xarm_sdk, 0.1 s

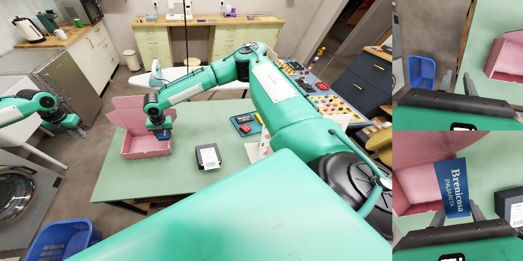R 548 -52 143, 0 -1 -100, -32 -95 1, 55. L 679 307 189, -1 1 -100, -31 -95 -1, 29. Base. Head -25 52. Camera 125 -31 687, 56 -27 -79, -43 -90 0
right.set_servo_cartesian([548.0, -51.6, 143.2, 179.6, 0.0, -18.4])
right.set_gripper_position(423)
left.set_servo_cartesian([678.5, 307.4, 188.5, -179.6, 0.5, -18.3])
left.set_gripper_position(227)
base.move(0.0, 0.0, 0.0)
head.move(-25.4, 51.8)

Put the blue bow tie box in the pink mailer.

right.set_servo_cartesian([567.4, 2.4, 137.5, 179.9, -0.3, -18.3])
right.set_gripper_position(346)
left.set_servo_cartesian([678.3, 307.5, 187.6, -179.6, 0.5, -18.3])
